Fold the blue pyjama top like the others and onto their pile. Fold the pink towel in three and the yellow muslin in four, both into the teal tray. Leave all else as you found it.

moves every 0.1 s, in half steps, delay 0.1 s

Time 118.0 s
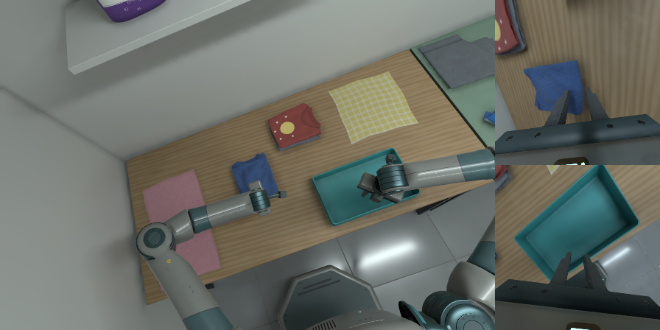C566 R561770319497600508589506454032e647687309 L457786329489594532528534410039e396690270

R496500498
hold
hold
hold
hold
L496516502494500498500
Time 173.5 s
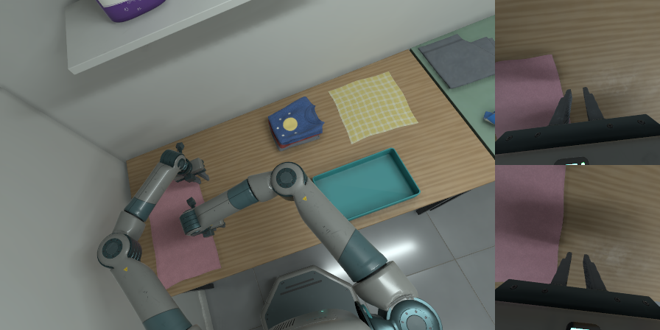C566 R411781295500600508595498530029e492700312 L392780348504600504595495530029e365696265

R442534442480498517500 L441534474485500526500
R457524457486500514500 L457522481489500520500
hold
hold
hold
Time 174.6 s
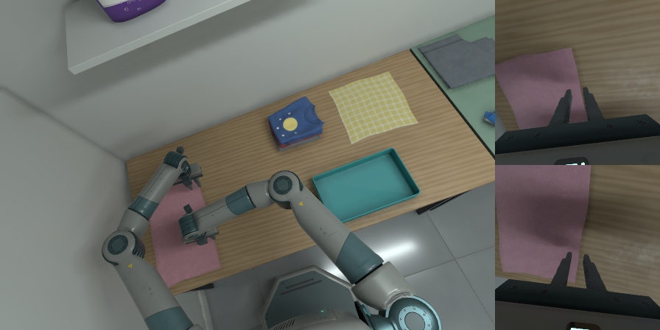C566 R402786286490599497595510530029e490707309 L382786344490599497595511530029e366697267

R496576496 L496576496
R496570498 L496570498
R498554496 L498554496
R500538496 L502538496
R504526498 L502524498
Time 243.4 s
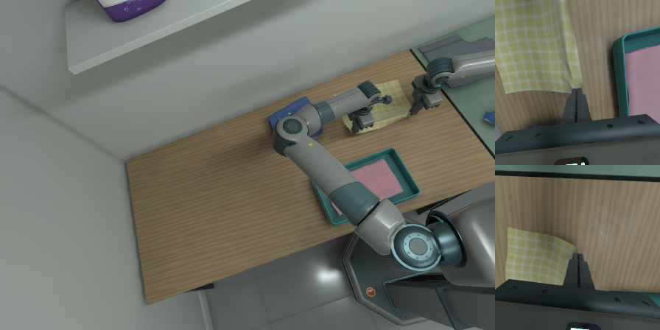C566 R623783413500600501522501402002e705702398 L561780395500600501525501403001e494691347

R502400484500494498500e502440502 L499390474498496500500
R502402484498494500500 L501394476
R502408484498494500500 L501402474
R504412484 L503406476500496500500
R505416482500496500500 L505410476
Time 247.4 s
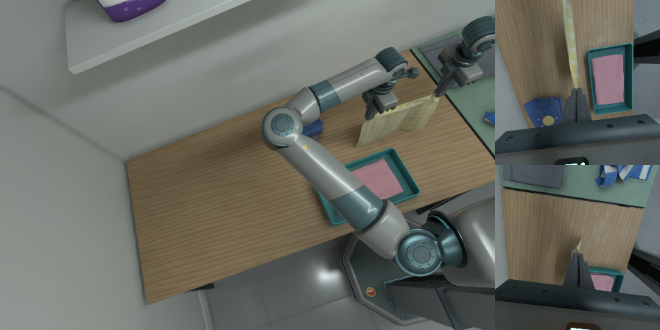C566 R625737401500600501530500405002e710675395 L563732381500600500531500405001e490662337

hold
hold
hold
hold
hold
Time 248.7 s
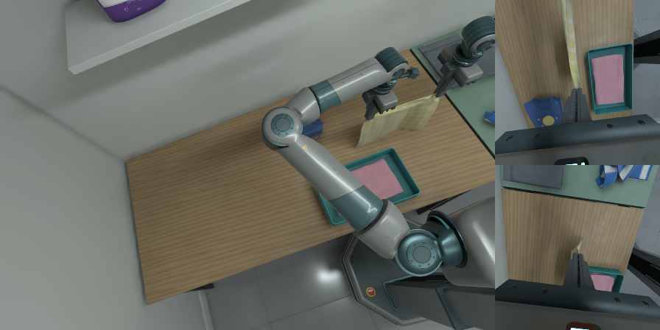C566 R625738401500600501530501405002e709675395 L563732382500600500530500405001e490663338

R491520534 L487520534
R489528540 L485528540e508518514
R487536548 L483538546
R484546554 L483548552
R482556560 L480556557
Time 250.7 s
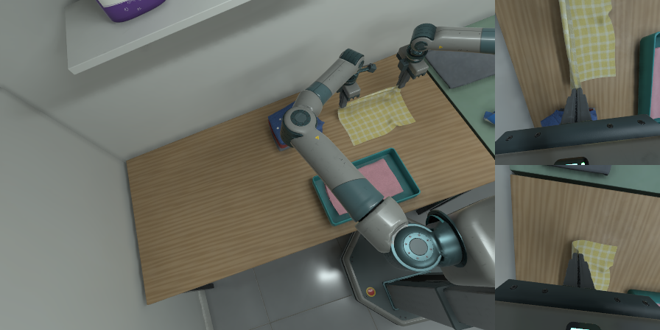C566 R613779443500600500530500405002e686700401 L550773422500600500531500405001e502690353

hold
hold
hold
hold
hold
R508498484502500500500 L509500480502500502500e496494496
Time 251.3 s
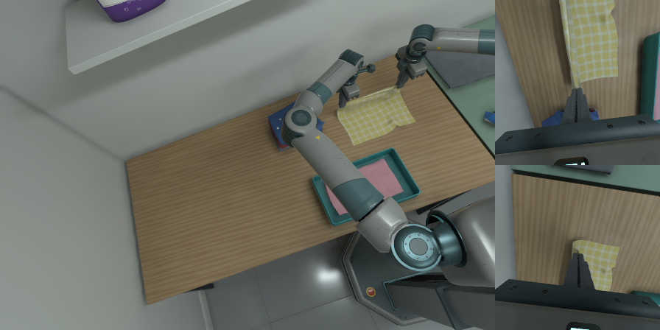C566 R612779443500600501530500405002e686701401 L550774423500600500531500405001e502690353

R515500468506500502500 L517502462506500502500
R519506457508500502500e544496495 L522506445508500502500
R521510449508500502500 L526512437508500502500
R521516449508500502500 L526520435508500502500
R521520449508500502500 L528528435508500502500
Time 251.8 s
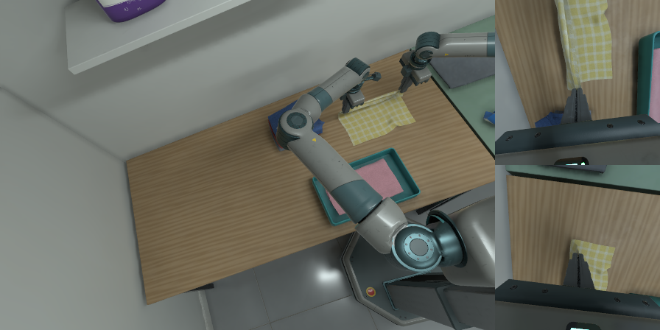C566 R616781436499600506530506405002e694700400 L553776414498600505530506405001e497689350

R521526451508500504500 L526534437508500502500
R521530451508498504500 L526536439508500502500
R521534455508498502500 L524540443508500502500e492514494
R519536459508500502500 L524546447508500502500e496520498
R517538462508500502500 L519550453508500504500
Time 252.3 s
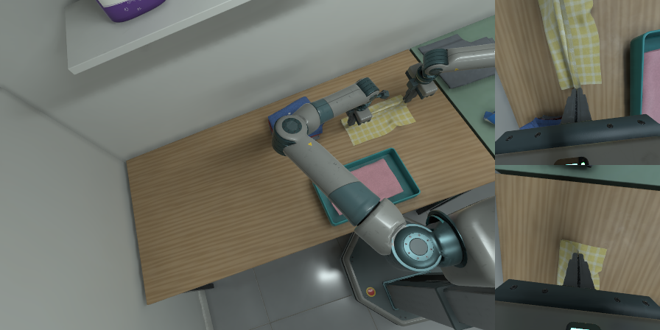C566 R620787427497599512530512405002e703703398 L558784402497599511530512405001e494692347

R515540466508500502500 L517554458508500502500
R513544470510500504500 L513556464508500502500
R509544476510500504500 L511556470510500502500
R507542482510500504500 L509554476510500504500
R504540488508500502500 L506550484508500504500
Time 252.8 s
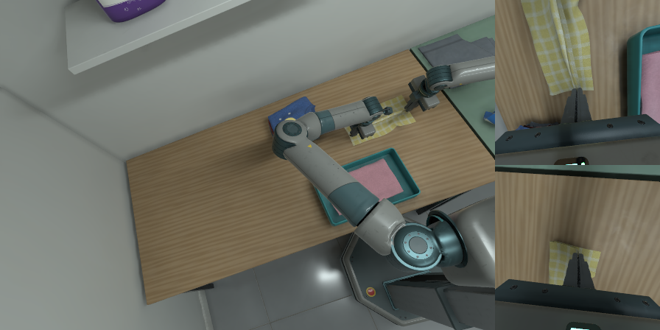C566 R622796421495598518530518406002e707708397 L561795395495598517530518406001e494699347

R504528492506500502500 L504536490506500502500
hold
hold
hold
hold
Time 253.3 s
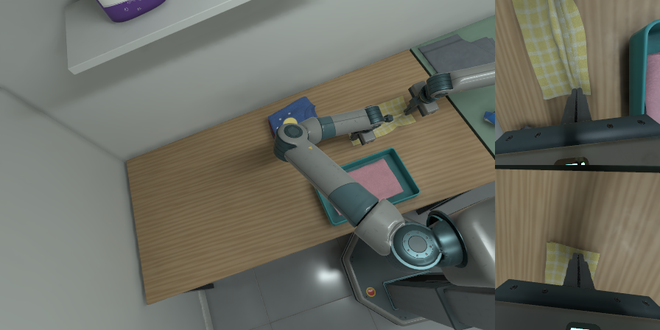C566 R622799421494598520530521407002e708711396 L561800394494598520530521407001e495702347

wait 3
R500478502498500498500 L498474504498500500500
R498454506494500496500 L496448510494500498500
R494434516492500496500 L493426522492500498500e498450502
R491428524490500496500 L489420532490500498500e502446506
R489432536490500498500e484474508 L485424544490500498500e508452508
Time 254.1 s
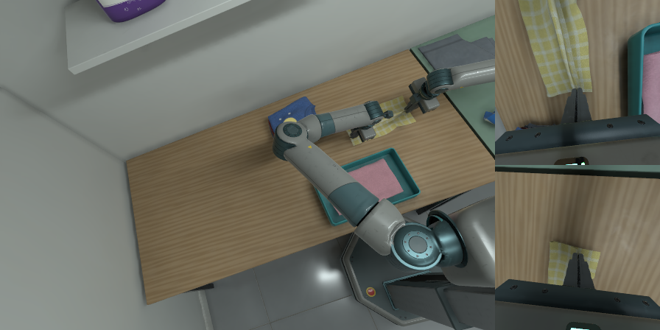C566 R622793422495598517530518406002e706706397 L561792397495598517530518406001e494696347

R485438546490500498500e468464511 L480432555490500498500e512460508
R482446554492500498500 L478440567492498498500
R478454561492500496500 L476450577492498498500
R478466565492500496500 L472462583492500498500
R478476565492500498500 L472472583492500498500
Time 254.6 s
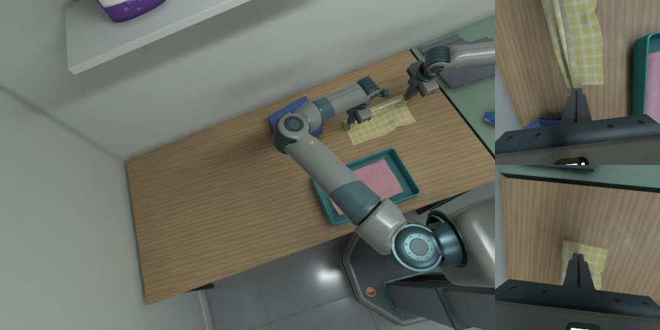C566 R618782432497599510530511405002e699700399 L557780409497599510531510405001e497690350

R485486548 L478484561494500498500
L489492532
R502496494502500500500 L502498494502500500500
R509502470506500500500 L511504466506500502500e490494492
R515510454508500502500 L515512448508500502500e482498487
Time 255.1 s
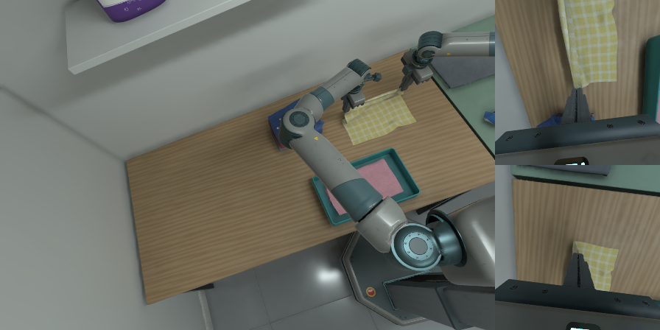C566 R616780439498600508530508405002e696699400 L554778418498600507531507405001e499690351

R518520446508500502500 L520520441508500502500
R520528447506500502500 L520532441508500502500
R518538446506500502500 L520542441508500502500
R517544452508500502500 L518548446508500502500
R513548456508500502500 L515554450506500502500
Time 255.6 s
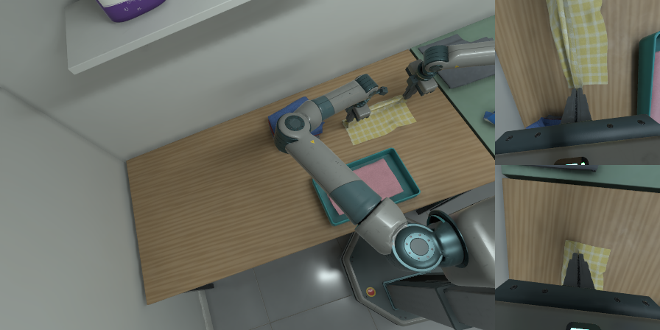C566 R619785429497599513530514406002e703702398 L557784407496599513531514406001e495692348

R511554460508500502500 L513560456506500502500
R511558468508500502500 L511562464508500502500e504536502
R509558476508500504500 L509564472508500502500
R507554482508500504500 L507560480508500502500
R504536490e502520496 L504540488506500502500
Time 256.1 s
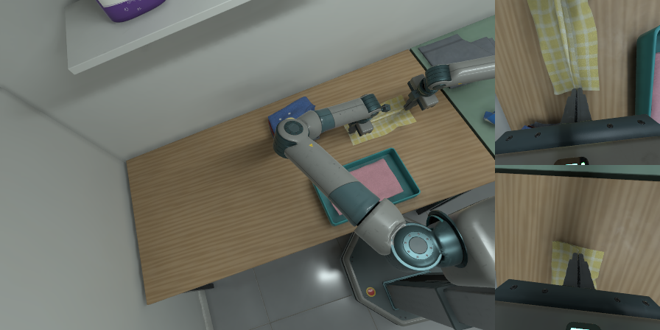C566 R621797423495598519530519406002e706710397 L560796400494598518530519407001e495699348

R502520494
L502508496
hold
hold
hold
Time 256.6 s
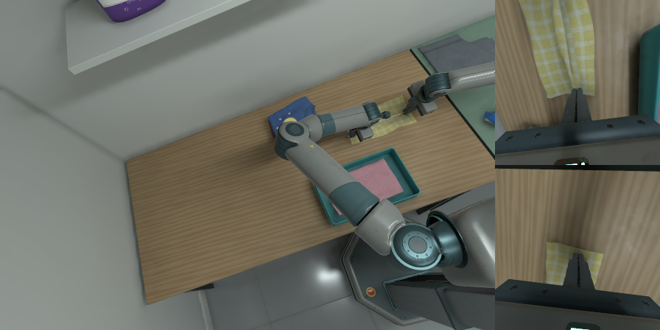C566 R622801422494598520529521407002e707710396 L560800399494598520530521407001e496701348

hold
hold
R500498500
hold
hold
R500498500
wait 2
R498470504496500498500 L498474502496500498500
R496442510492500498500 L496446510492500498500
R491422524490500496500 L489424526490500496500
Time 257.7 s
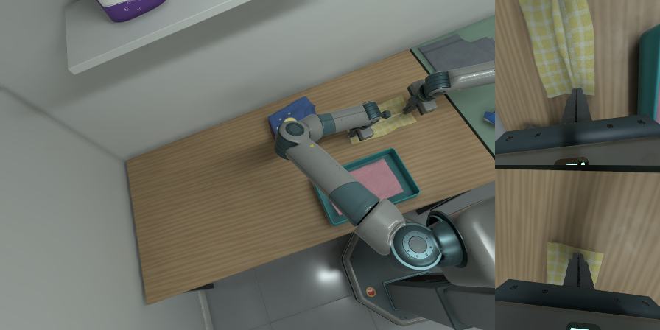C566 R621797423494598519530519406002e706708397 L560797400494598518530519407001e495699348

R489420534490500496500 L485418538488500496500
R485428548488500496500 L480426553488500496500
R478438559488500496500 L476436565488500498500
R476454571488500496500 L474452577488500498500
R474466575490500496500 L472468581488500498500
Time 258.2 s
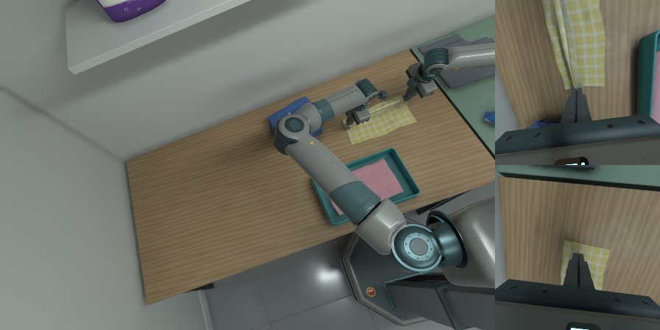C566 R618784433497599510530511405002e699701399 L556783411497599510530510405001e497692350

R478480567490500496500 L474488575490500496500e541508531
R483490552490500498500 L478502565490500496500e541514529
R489500536494500498500 L480516555
R493504526 L485522546
L489520532
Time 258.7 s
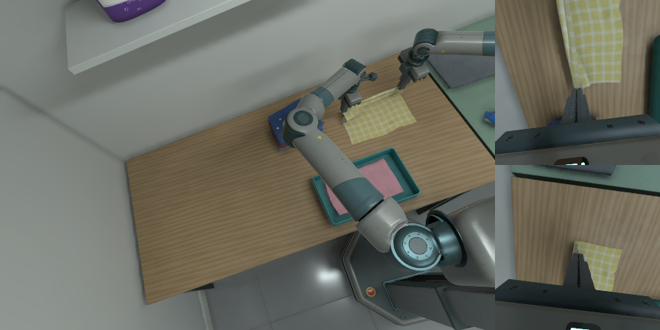C566 R614782444499600504530504405002e689701401 L552784424499600503530503405001e504694355

R500502504 L496512514
R507502482504500500500 L502508486504498502500
R513504458506500502500 L511506460506498504500
R520510443508500502500 L518508442508500504500
R522516435508500504500 L522512435510500502500
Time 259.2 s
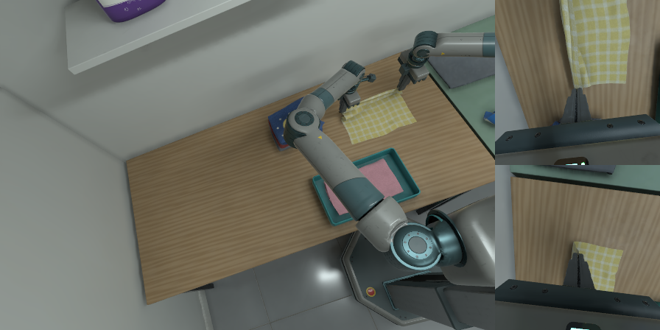C566 R616784440499600507530507405002e693701400 L552787422498600506531506405001e503695354

R522524433510500502500 L522520433510500502500e474498483
R522532435510500504500e544514491 L520526435510500502500e478504483
R520538439510500502500 L518530440508500502500
R518540444508500504500 L518532446508500502500
R515546452508500502500 L515538452508500504500
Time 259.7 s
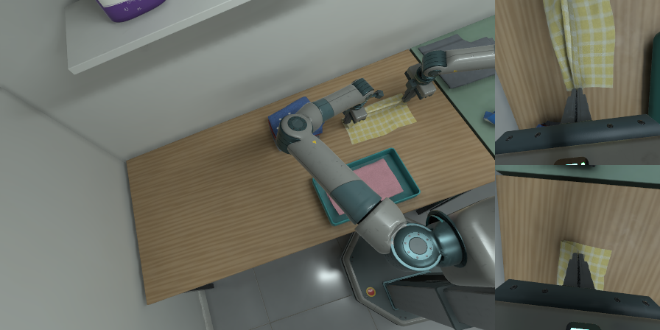C566 R620790428497599514530514406002e702704398 L556792410496599513531514406001e497695350

R513548460508500504500 L513540460510500504500
R511548470510500504500 L509540470510500504500
R509546478510500502500 L507538480510500502500
R504534486 L504528486
hold
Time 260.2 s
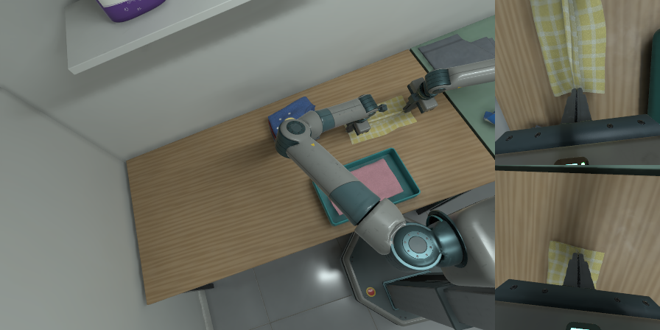C566 R621799423495598520530521407002e706710397 L558800404494598519530520407001e496700349

hold
hold
hold
hold
R502496492488500498522 L500500490488500498523
R504494484480500493538 L503498482478500493538
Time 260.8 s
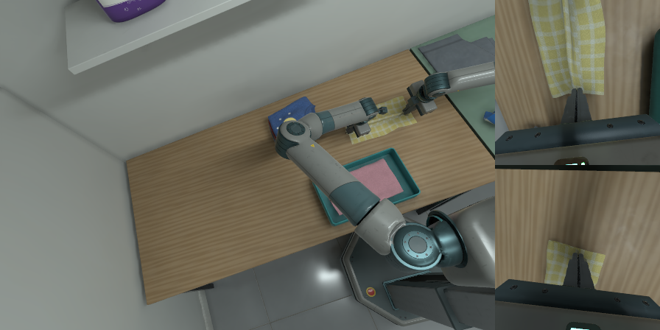C566 R622801422495598520530521407002e706710397 L558800404494598520530521407001e496701349

R507492480478500493500 L507498478476500493500
R505494476482500495521 L509494478482500493518
R507494476486500496500 L509492476488500496500
R507492476490500498500 L509490478490500496500
R507480482 L507480482e502488502
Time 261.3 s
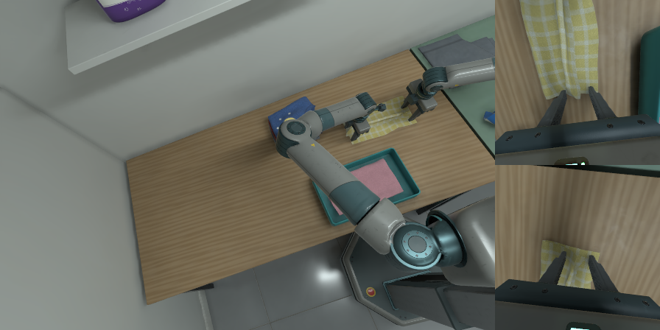C566 R623800419498600508530508405056e704709397 L559800400497600507531508405055e497700349

R504468488 L502468490
R502458492 L502456492
R500452494 L502452494
R500450496 L502450496
R500452496 L500452496
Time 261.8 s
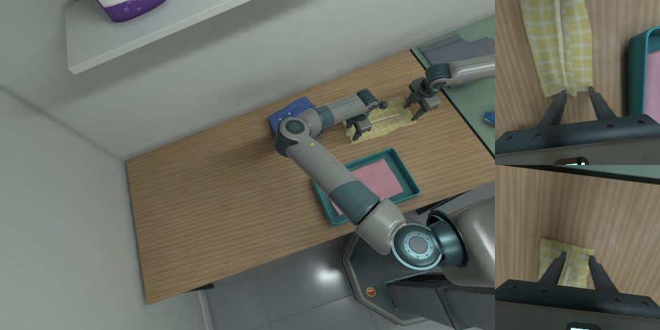C566 R623793417498600506530506405056e706705397 L560793398499600505531505405055e496695348

R500466496 L500466496
hold
hold
hold
hold
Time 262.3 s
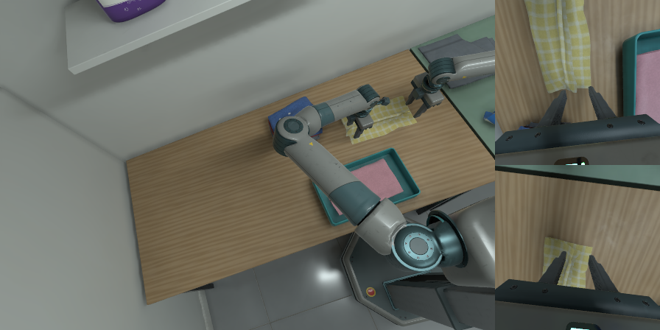C566 R623788417498600506530506405056e706703397 L560788398499600505531505405055e495693348

R490508500496500498500 L510508510496500500500
R480518503492500498500 L519518521492500498500
R472528505488498496500 L527528531490500498500
R468532507486498496500 L529532535490500496500
R468532507486500496500 L531534535488502496500
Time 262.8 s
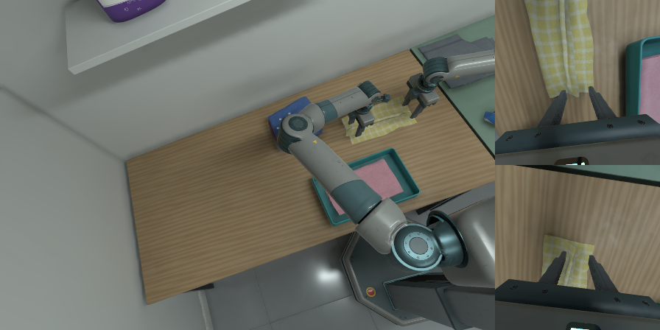C566 R620792418500600500531500405056e700705399 L563792402500600500531500405055e501697352

R468532505488500496500 L529532533490502496500
R474532503492500498500 L523532525492500498500
R484530502 L518528515e535520521
R490528500 L512528508
R494526498 L510526502
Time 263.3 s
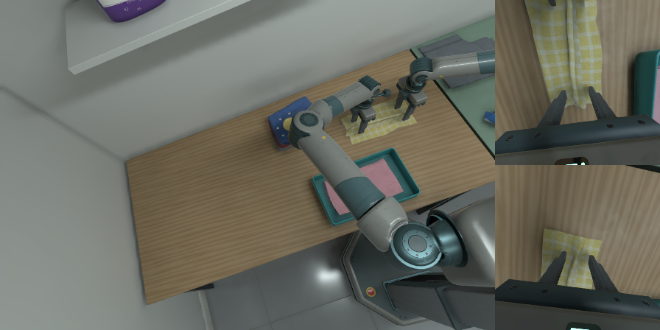C566 R615799419502600494531494405056e693710399 L568798407501600494531494405055e508701357

R498518490 L506518492
R500510484 L507510482
R505502476 L509502472
R509498472 L511498466
R511498468 L513498464
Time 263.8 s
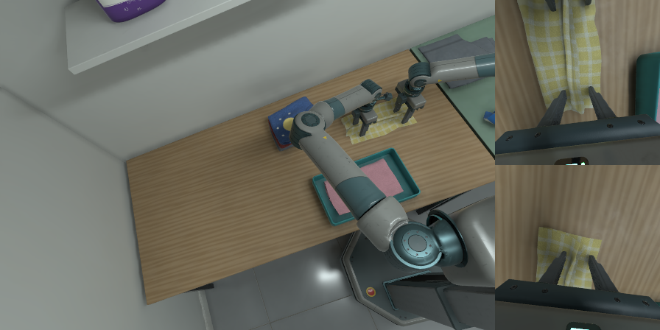C566 R615801416502600495531494405056e693711399 L569801404501600495531494405055e508703356

R511498468 L513498462
R511498466e510496500 L513498462
R511498464 L511498462
R511496464 L511498462e496500498
R511498466 L511498464e496496498
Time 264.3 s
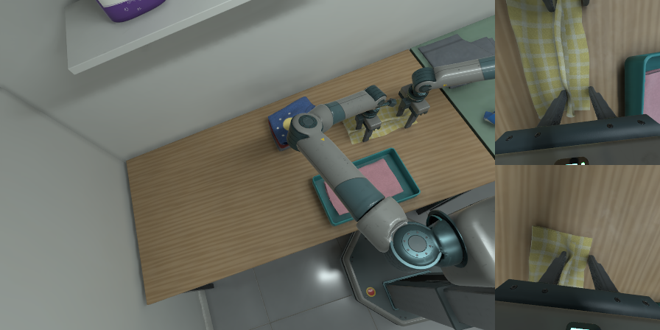C566 R617801410502600495531494405056e697711399 L572801397501600495531495405055e506703355

R509498476 L509498472
hold
hold
R500498496
hold
hold
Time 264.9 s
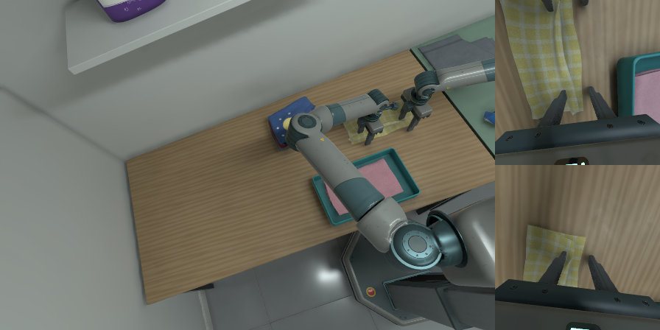C566 R618801407502600494531494405056e698710398 L573801394501600495531495405055e505702355

hold
R500482502 L498482502
R500468510500500500492 L494468508502500500492
R503462532502500500500 L483462526
R506468554502500500492 L471466545504500500486
R508476578504500502500 L456474567504500502500
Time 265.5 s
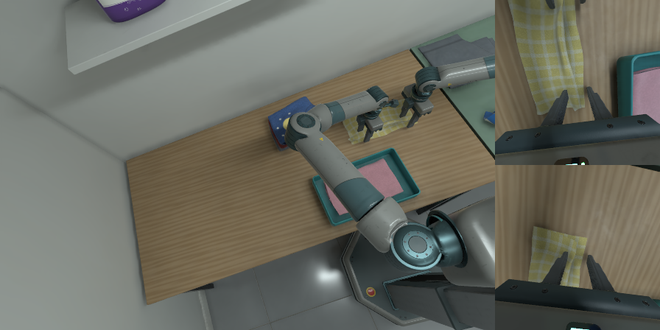C566 R618796411502600495531495405040e698708399 L571796397501600496531495405040e504700354

R509482596504500502494 L448482581504500502494
R507490598 L448490583e516500510
R505498592502500500493 L452500577502500500493e520506513
R504508582 L456508569
R504514572 L462514561
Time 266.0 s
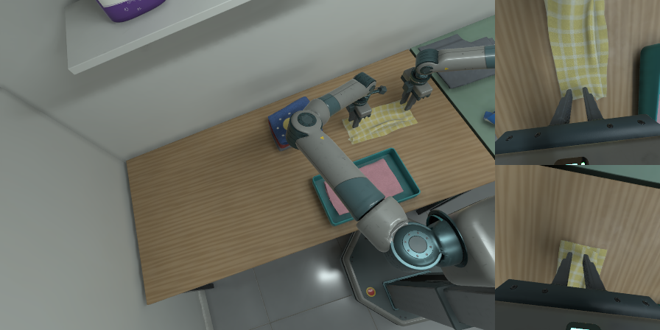C566 R620795430501600496531496405027e695707399 L561795413501600497531496405027e506699356

R501512548 L475510541
R501506526 L487506524
hold
hold
R500498500502500500500
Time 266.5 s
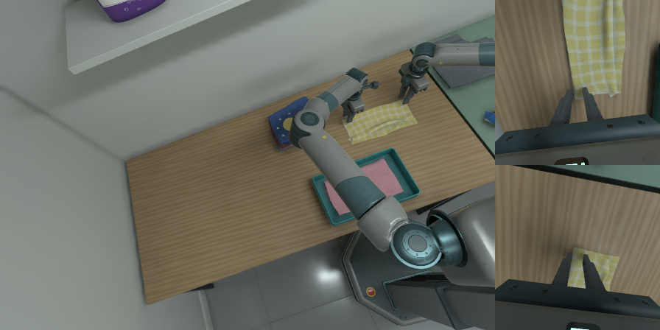C566 R620797436501600496531496405027e692708399 L558797419501600497531497405027e508701357

hold
R500500500502500500503 L498500498
R498510502 L500510498
R498520504504500502500 L500522498502500502500
R498524502 L500524500
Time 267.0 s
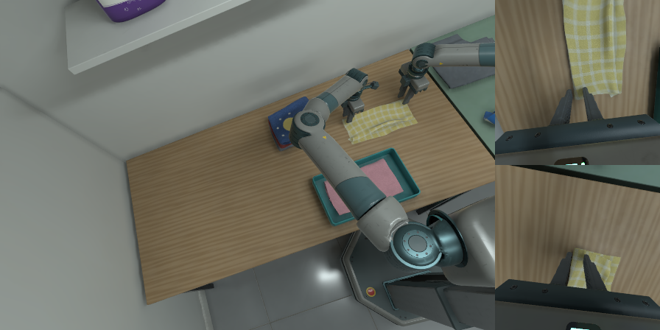C566 R620798437501600498531497405030e692709399 L558798419501600497531497405027e508702357

R500522500 L500520500
R500516500 L500514500
R500512498502500500496 L500512498500500500497
R500508500 L500508498
R498504502500500500495 L498504500500500500494
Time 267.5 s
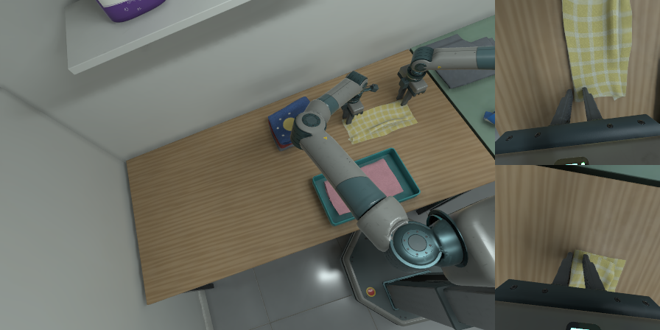C566 R620802437501600499531499405026e692711399 L558802419500600498531498405024e509704357

R498500504 L498502502
R498502504500500500495 L498502504502500500496
R498500506
R500502506500500500495 L498502504500500500496
R500502506 L498502504
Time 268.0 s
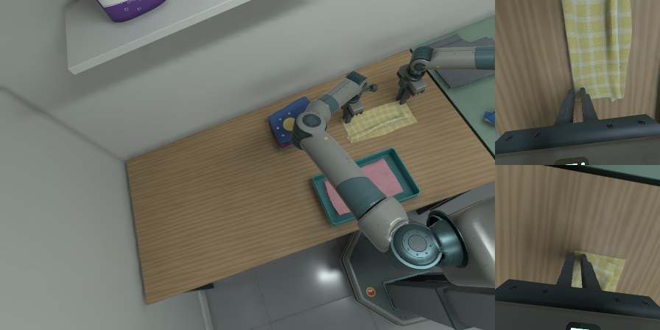C566 R619802438500600499531499405012e691711399 L557802420500600498531498405012e509705357

R500502506500500500494 L498502506500500500494
R500502508500500500494 L498502506500500500494
R498502510500500498495 L496504508
hold
hold
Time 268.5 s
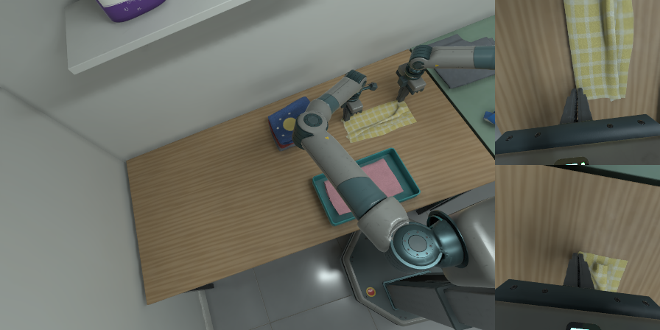C566 R619802440501600498531498405002e689711399 L557802422500600498531498405003e510705358

R502502502502500500500
hold
R502502500
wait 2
R502486498 L498488496
R502470496 L500472494
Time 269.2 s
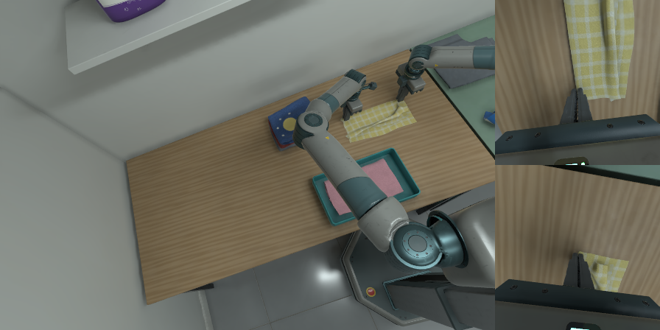C566 R618802440500600499531499405002e689711399 L557802422500600498531498405003e510705358

R502452492 L500456490e490474498
R502440486 L503440482502500500495e484464496
R505428476e516462504 L505428472e480456489
R507418468 L509416464
R509406456 L511406454
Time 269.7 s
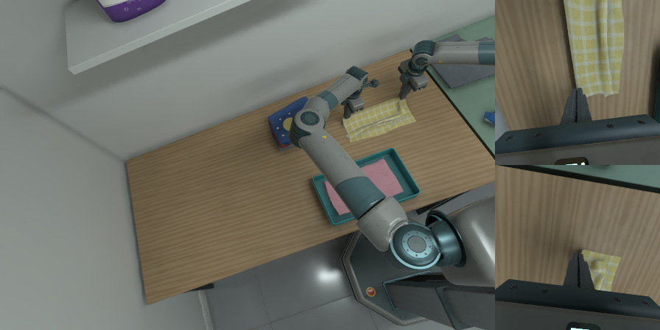C566 R619792438500600499531499405002e693705400 L557792419500600499531499405002e506697356

R514402444500500500500 L516402442500500500500e473438481
R516402436 L516402434502500500500
R518406432 L518406430
R518416432 L516416428
R518426436 L518428430
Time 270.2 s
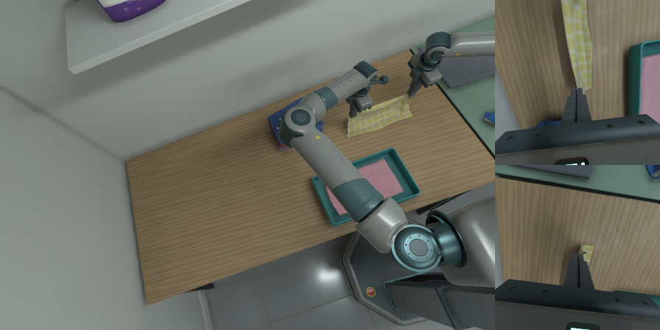C566 R622774427500600500531500405002e702694399 L560773408500600501531501405002e499685350

R516436436 L518438432
R518442436e526464493 L518444432
R520452435 L518450432
R520458435 L518458432
R513472450 L513472450
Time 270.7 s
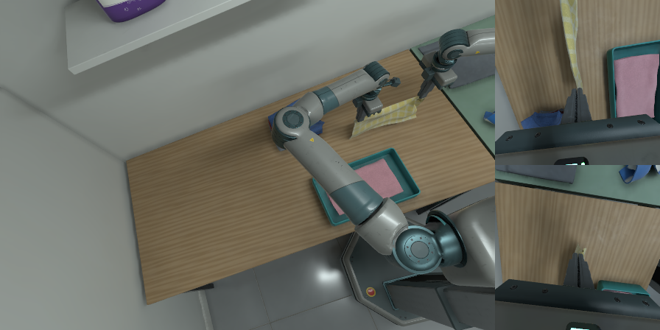C566 R625762415500600500531500405002e709687397 L564762395500600501531501405002e495677346

hold
L502494488
hold
hold
hold
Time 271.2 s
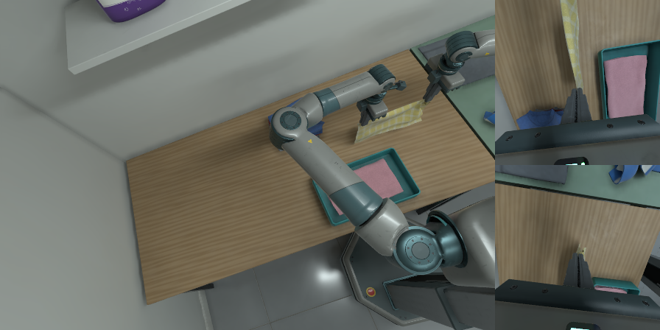C566 R626759410500600499531499405002e710686397 L565759390500600500531500405002e494676345

R502498496
hold
hold
hold
R500498498
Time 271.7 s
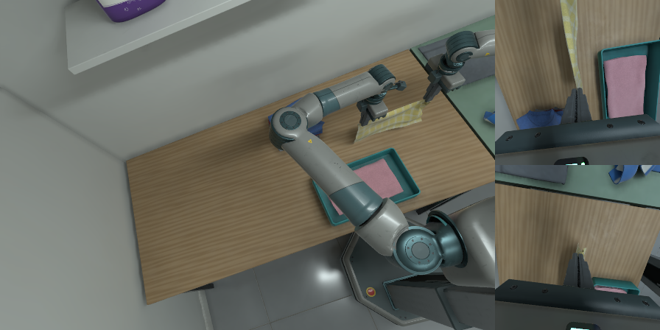C566 R626759410500600499531499405002e710686397 L565759390500600500531500405002e494676345

hold
hold
hold
hold
hold
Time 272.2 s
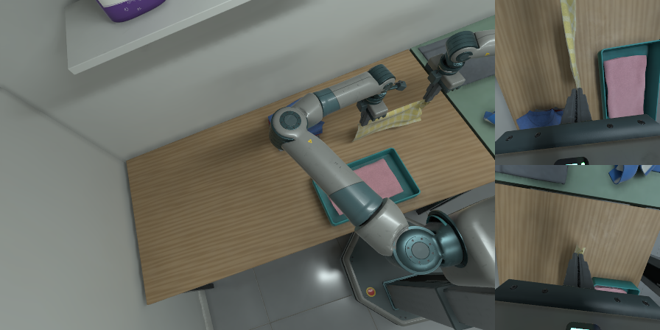C566 R626759410500600499531499405002e710686397 L565759390500600500531500405002e494676345

hold
hold
hold
hold
hold
